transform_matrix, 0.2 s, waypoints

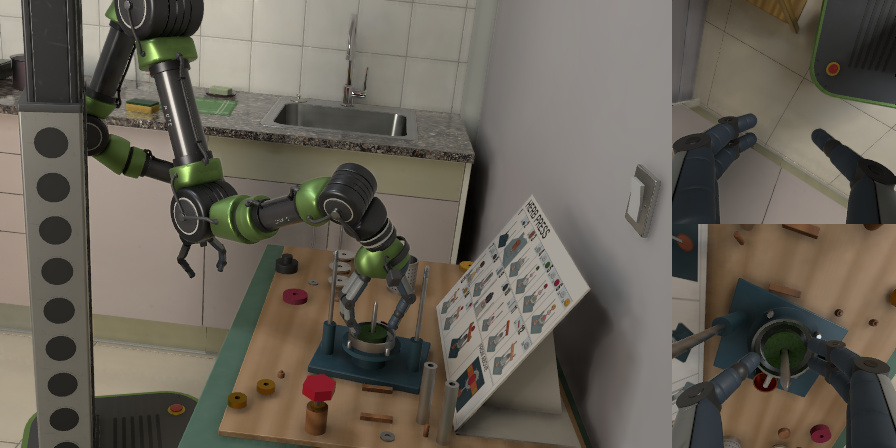R 412 -603 917, -2 -1 -100, -100 -1 2, 52, tips 0 -35 145, 12 34 147, -12 34 147. L 232 227 641, 25 1 -97, -97 -4 -25, 59, tips 0 39 145, 12 -37 146, -12 -37 146. Base. Camera 5 -1633 1500, 28 89 -35, 96 -27 9
right matrix: 0.013 -1.000 -0.015 0.412 -1.000 -0.012 -0.012 -0.603 0.012 0.015 -1.000 0.917; gripper: 0.052; thumb: 0.000 -0.035 0.145; index: 0.012 0.034 0.147; middle: -0.012 0.034 0.147
left matrix: 0.047 -0.968 0.245 0.232 -0.999 -0.045 0.015 0.227 -0.003 -0.246 -0.969 0.641; gripper: 0.059; thumb: 0.000 0.039 0.145; index: 0.012 -0.037 0.146; middle: -0.012 -0.037 0.146
base: 0.000 0.000 0.000

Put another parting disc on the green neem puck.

right matrix: 0.030 -0.999 -0.016 0.422 -0.999 -0.030 -0.011 -0.588 0.011 0.016 -1.000 0.930; gripper: 0.053; thumb: 0.000 -0.036 0.145; middle: -0.012 0.035 0.147
left matrix: 0.047 -0.968 0.245 0.232 -0.999 -0.045 0.013 0.227 -0.002 -0.246 -0.969 0.641; gripper: 0.060; index: 0.012 -0.038 0.147; middle: -0.012 -0.038 0.147
